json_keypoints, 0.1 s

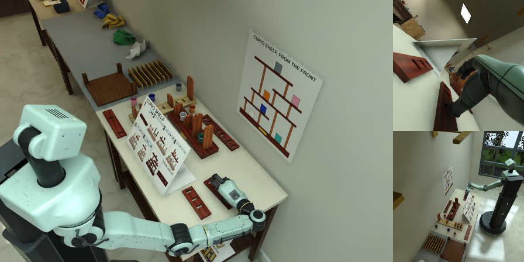R 263 579 838, -55 50 -68, -73 11 67, 82, tips 19 4 146, 31 106 150, 8 105 150, -14 48 80. Base. Camera 564 -245 2111, -33 61 -72, 86 50 4
{"arm": {"points": [328.6, 519.4, 919.2, 300.4, 573.1, 803.7, 225.7, 584.6, 872.5], "thumb": [18.9, 4.4, 146.2], "index": [30.8, 105.8, 150.1], "middle": [8.3, 105.5, 149.8], "ring": [-13.6, 48.5, 79.7]}, "base": [0.0, 0.0, 0.000]}

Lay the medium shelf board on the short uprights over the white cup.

{"arm": {"points": [329.8, 519.4, 914.3, 305.3, 571.5, 794.6, 222.6, 585.3, 871.6], "thumb": [21.8, -7.8, 144.3], "index": [30.7, 106.2, 150.1], "middle": [8.4, 105.7, 149.8], "ring": [-13.6, 49.2, 79.8]}}
